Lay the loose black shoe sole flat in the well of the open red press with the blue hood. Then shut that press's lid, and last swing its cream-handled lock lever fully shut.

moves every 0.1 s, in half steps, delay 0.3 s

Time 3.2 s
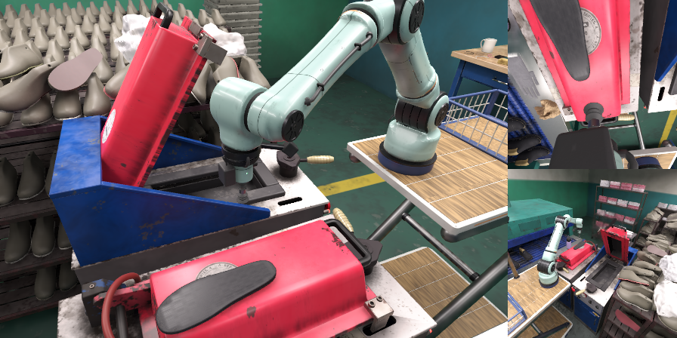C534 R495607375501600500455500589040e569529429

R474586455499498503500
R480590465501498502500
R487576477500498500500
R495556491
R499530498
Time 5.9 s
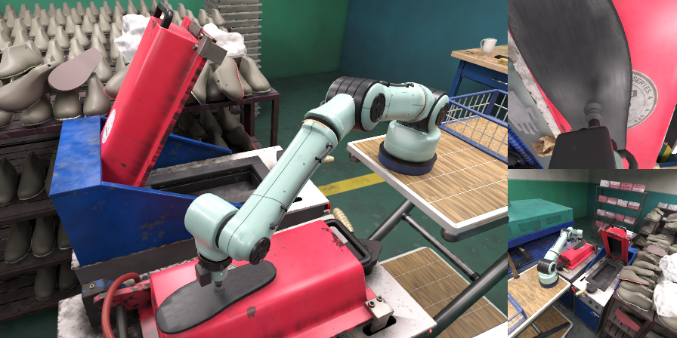C534 R484651358500600500452500588000e554569412

R502448499
R503454501
R501466502
R501480502
hold
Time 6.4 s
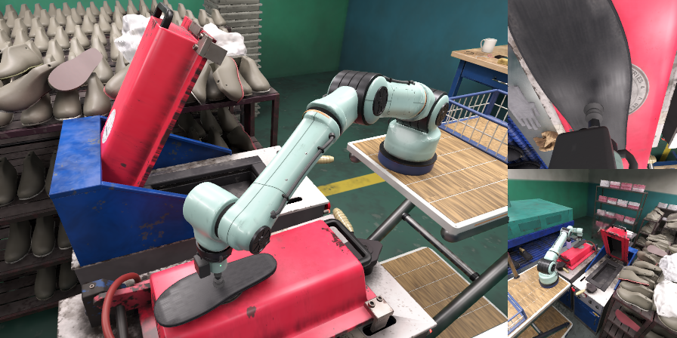C534 R484644358500600500452500588000e555565413

hold
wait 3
R502498499
hold
hold
hold
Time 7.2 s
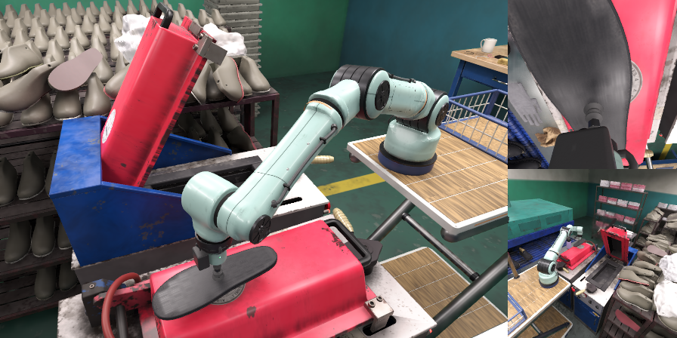C534 R484639358500600500452500588000e555563413

R505498520
R508498542500502500500
R514494568498504501500
R519496588500504500500
R520496602500504500500
R520498606500504500500
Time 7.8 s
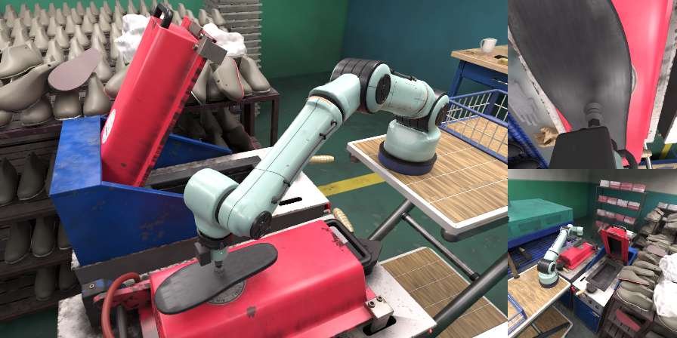C534 R484640362500600500453500588000e556559415

R520496606500504500500
R522496605502506499500
R522496605502506499500
R520496606500504500500
R520496606500504500500
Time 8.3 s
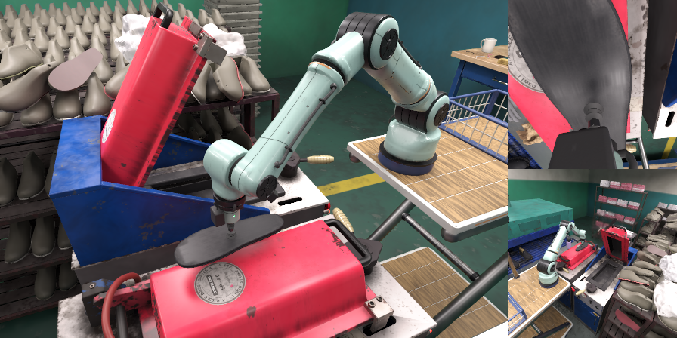C534 R489640389500600499456500590000e559540428

R520498606502504499500
R515500607502504499500
R507500607500504500500
R498502608500504500500
R490506607500504500500
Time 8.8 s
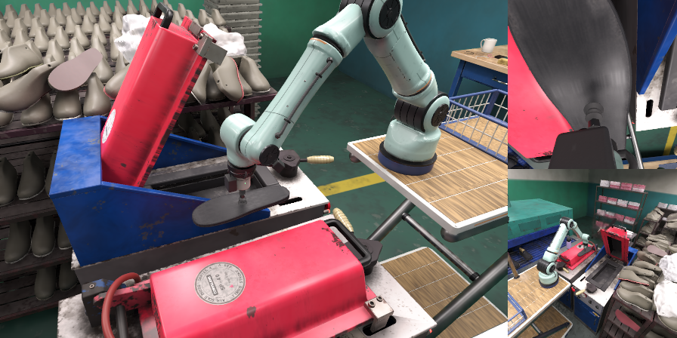C534 R495640419500600500460500592000e562528441

R481506603
R475508600500502500500
R465512599
R457512597
R450514594
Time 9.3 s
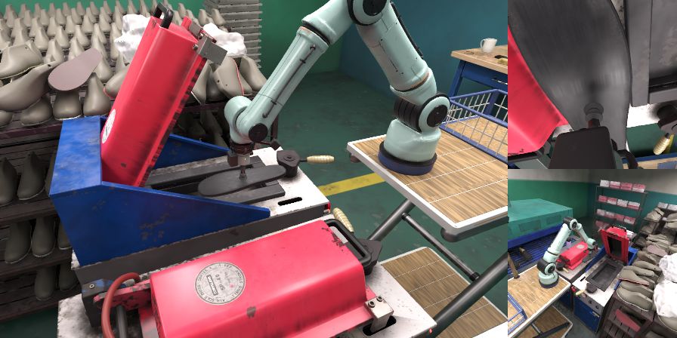C534 R493641448500600500463500593000e559525455

R446518591
R446526587
R448534581
R449550571
R453566562
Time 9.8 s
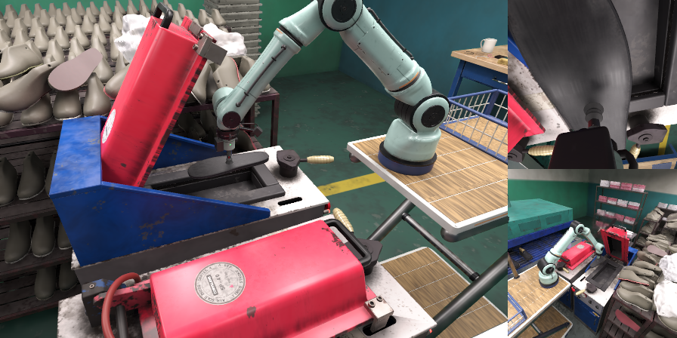C534 R481646475500600499464501593000e549532469

R462582545
R471592530
R478600515
R484602505
R489602497
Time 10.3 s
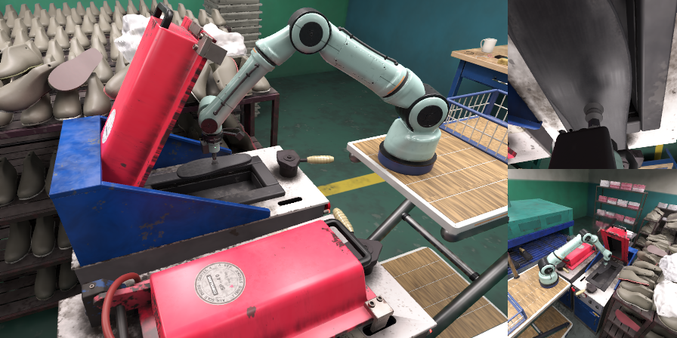C534 R467662493500600499464501593000e535549480

R491598496501500502500
R495580496
R498560497
R499540498
R500526500500500500530
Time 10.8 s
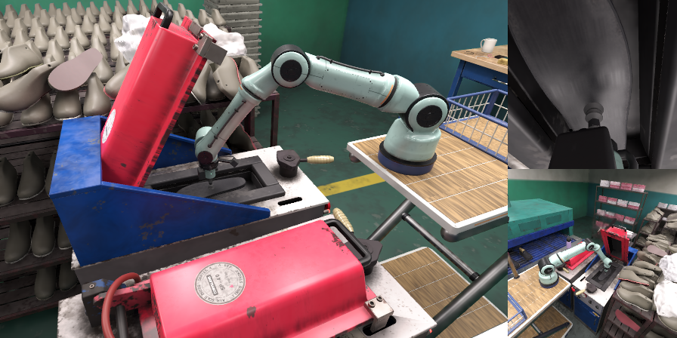C534 R462691495500600500464500593000e526573482

hold
R503502501
hold
hold
hold
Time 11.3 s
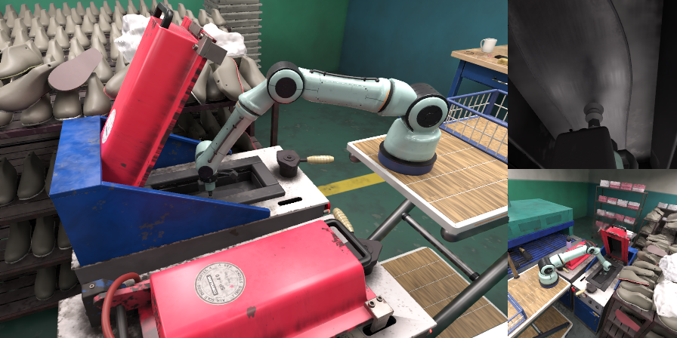C534 R462702495500600500464500593040e524582481

R502480499
R503458498
R506432494
R510412485
R516404472503502501500
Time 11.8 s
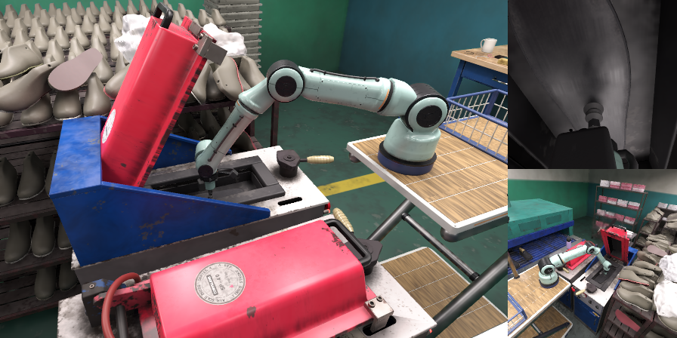C534 R462699495500600500464500593040e524581481

R527406459506504499500
R536416442506502499500
R540426433507502500500
R543434427509504499500
R545436426511504498500
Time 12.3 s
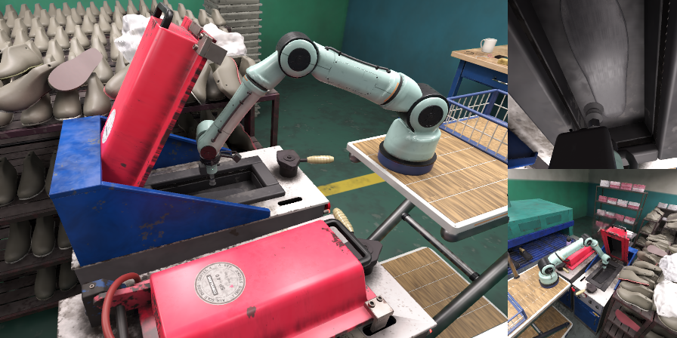C534 R466676487500600503466497594040e530561475

R547438426509502499500
R546438425509502499500
R545438426509504499500
R543436427509504499500
R540430429509504499500
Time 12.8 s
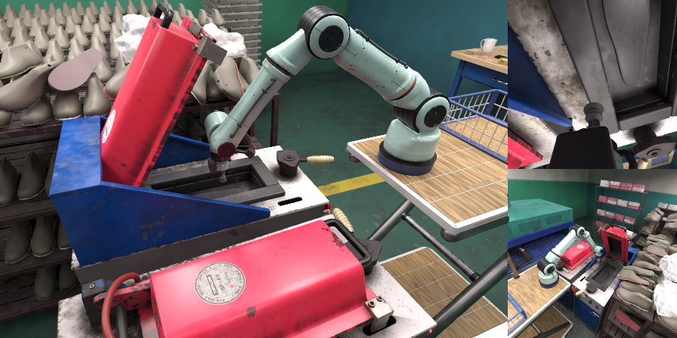C534 R478659467500599511468490594040e542543457

R533424433511504498500
R522418439511504498500
R512412445511504498500
R499406454511504498500
R489402465511504498500
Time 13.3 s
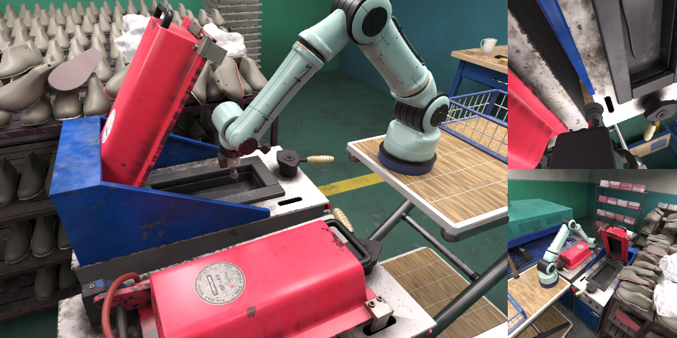C534 R488640447501598520472481594040e558531443

R477400476510504501500
R468400484510504501500
R462402490511504498500
R457404497511504498500
R456406500509504499500
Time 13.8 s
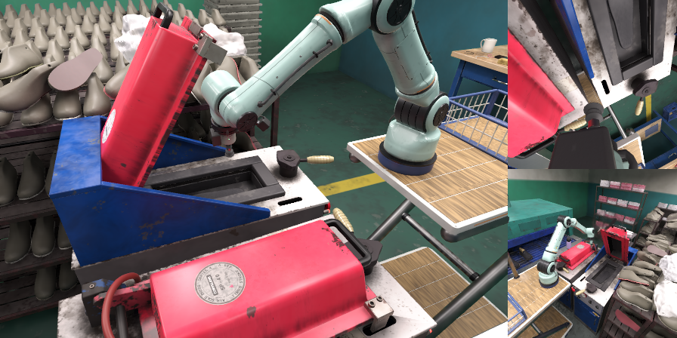C534 R485613437502596529475472593040e567525439

R456404500509504499500
R453404499509504499500
R453408502509502499500
R450416522510502501500
R451428542509502499500
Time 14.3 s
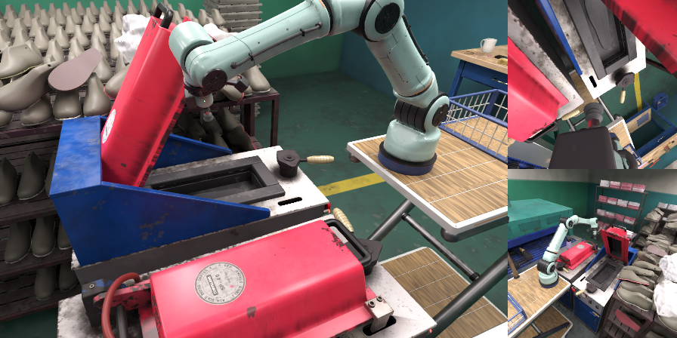C534 R472587436505592538479464591040e562529439

R455454563504502500500
R464480574
R475494565
R485500546
R495498524
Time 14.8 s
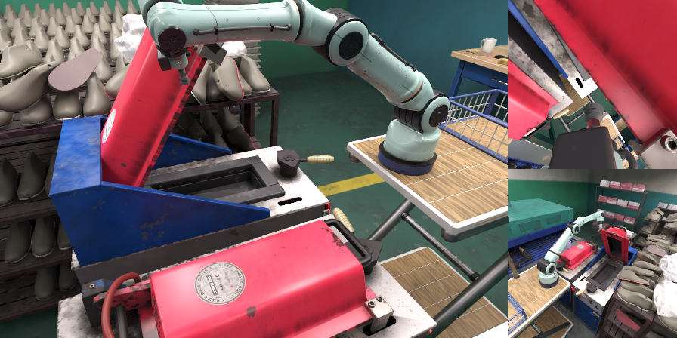C534 R459569446506590543481459589040e548543442

hold
hold
hold
R516506504502500499500
R531518510501502495500
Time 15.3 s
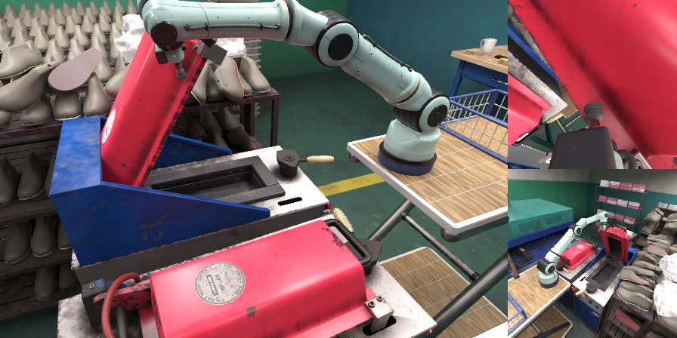C534 R456569455506590543480459589040e545545447

R548532516498508485500
R561544522498512476500
R573558530496516470500
R574562531495516468500
R571566531497516467500
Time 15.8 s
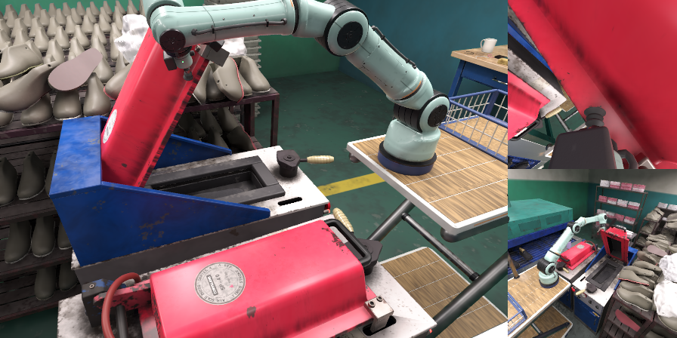C534 R463574457514589543481460590040e549538447

R570570529497516467460
R566574526495516471500
R563576526494514478500
R560578523494508494500
R558580520493504508500
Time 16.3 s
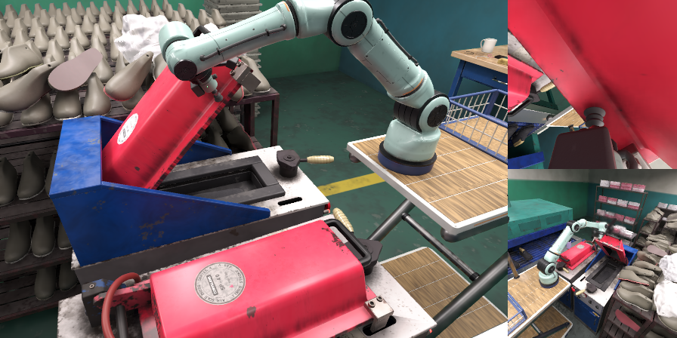C534 R481591464546581535484469594040e551534451

R557584518491502517500
R556588516491500521500
R552592514492498523500
R549594513492498523500
R544596512492498523500
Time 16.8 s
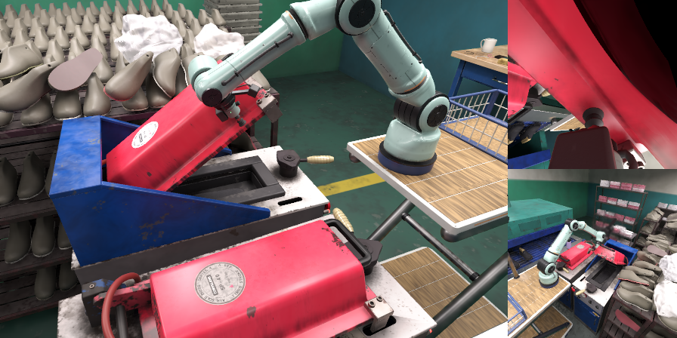C534 R496613470546585526490475596000e556529453

R538596510492498523500
R533598509491498524500
R529600506491498524500
R524600505493500525500
R518600503493500525500
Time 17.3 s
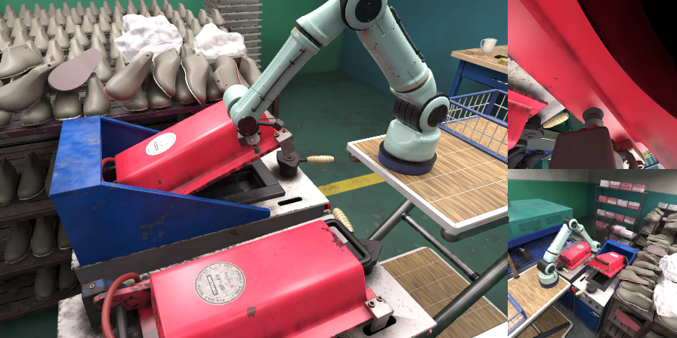C534 R506640474527594519494482598000e558526453

R512598500492498523500
R509590499493498520500
R505570497496498516500
R503550498495500512500
R502534496498500508500
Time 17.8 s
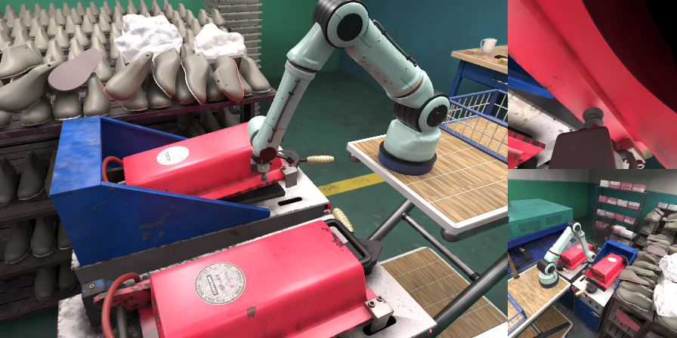C534 R511669476506599511498489599000e550535452

R503524498499500505530
R502512496
hold
hold
R502498499
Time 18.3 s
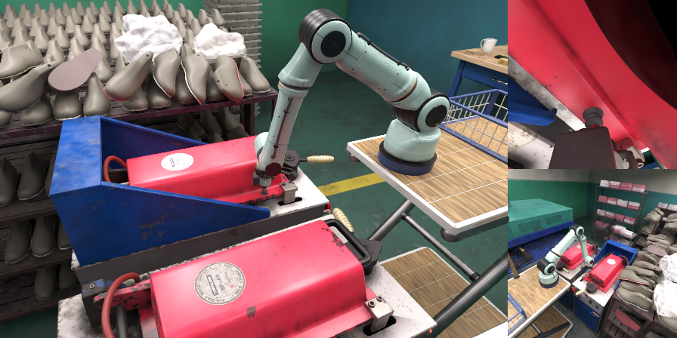C534 R511681476497600508499492600000e542545453

hold
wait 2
R507484500500498500500
R513464502499496498500
R524438505496496498500
R537422508494494497500
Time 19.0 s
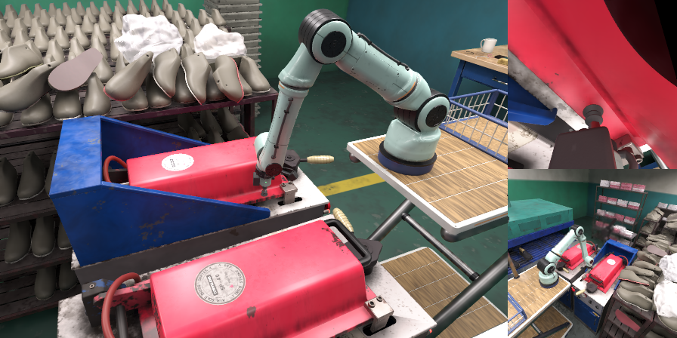C534 R511681476497600508498492600040e543545452

R558430520490488494500
R578450531487484489500
R589474541486484487500
R593492545484482488500
R594500550485482490500
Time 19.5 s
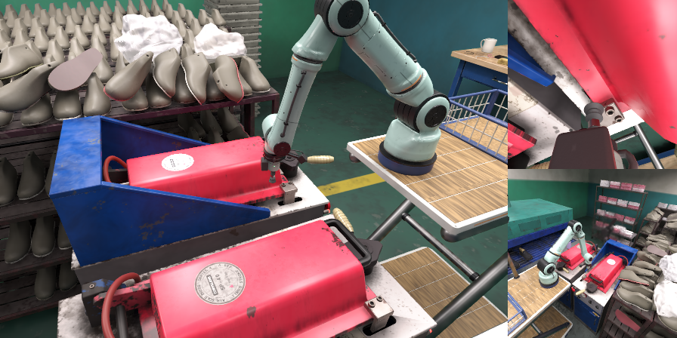C534 R520666478500600503492497600040e552529461

R592504555484482488500
R586506561484482488500
R578508568486484487500
R574512573486484487500
R571520575485484490500
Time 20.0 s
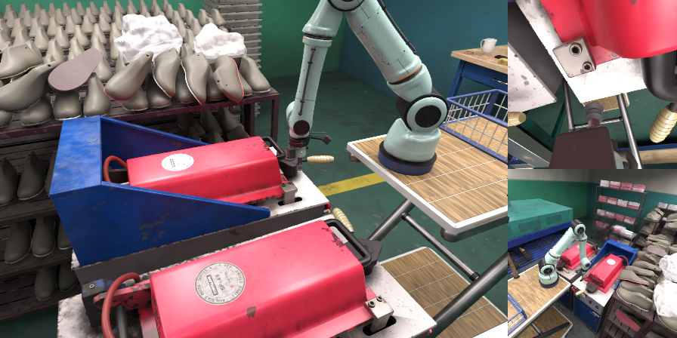C534 R545663491511599490476513596040e558522488

R563538565489486493500
R553556552492490493500
R536554542
R519542545503500501500
R507524560507504505500
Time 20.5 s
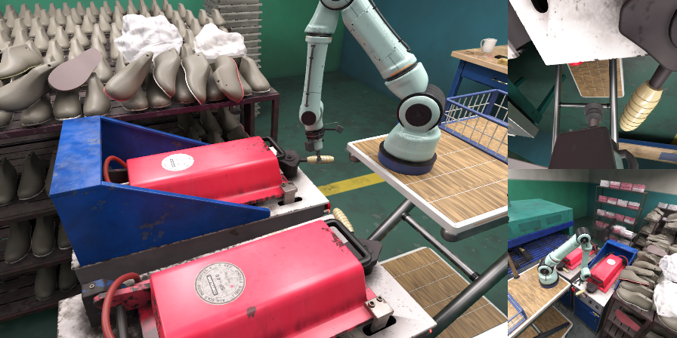C534 R564669510523595479463528589040e560528515

R504508579509508508500
R493502587510510510500
R483502586510510510500
R470502584510510510500
R458502580510512510500
